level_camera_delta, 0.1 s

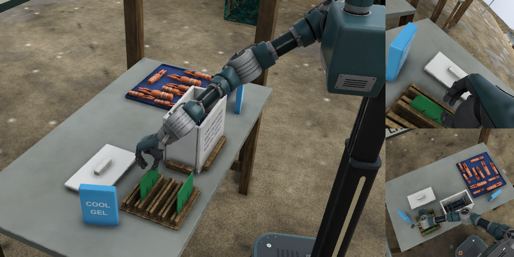R -110 917 1062, 0 100 -1, -92 0 39, 18, tips 15 30 124, 24 63 125, 7 63 126, -10 40 66, -21 39 60. Base. Camera 1063, 2 58 81, 100 -4 0

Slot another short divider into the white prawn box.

R499518499500501499500t500500500i500500500m500500500r500500499l500500500
